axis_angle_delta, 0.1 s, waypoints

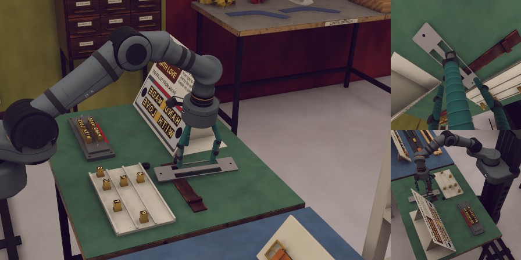R 633 -1 54, -3 19 -98, -7 -98 -18, 103. Base. Camera 80 -1230 853, 37 81 -47, 91 -40 2

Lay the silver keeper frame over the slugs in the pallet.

position: 1.8 -1.1 -0.8; rotation: -0.73 -0.69 -0.03 1.1
base: 0.0 0.1 0.0
